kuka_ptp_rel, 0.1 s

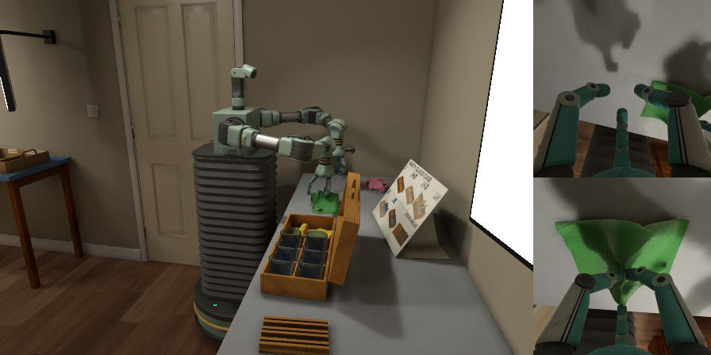R joints 84 22 -96 101 -128 100 -17, 472 -63 66, -1 0 -100, -41 -91 0, 44, tips 0 -6 145, 9 8 145, -63 36 147. L joints 92 31 -97 96 -120 100 -6, 519 140 119, 0 -1 -100, 77 -64 0, 41, tips 0 28 147, 25 -14 146, -25 -14 147. Torso joints 377. Base. Camera 572 -1774 670, -21 93 -29, 98 22 -1

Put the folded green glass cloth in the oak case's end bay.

R: PTP_REL {A1 1.30, A2 0.32, A3 0.56, A4 0.54, A5 1.00, A6 1.05, A7 0.04}
R: GRIP(29.8)
L: GRIP(40.7)
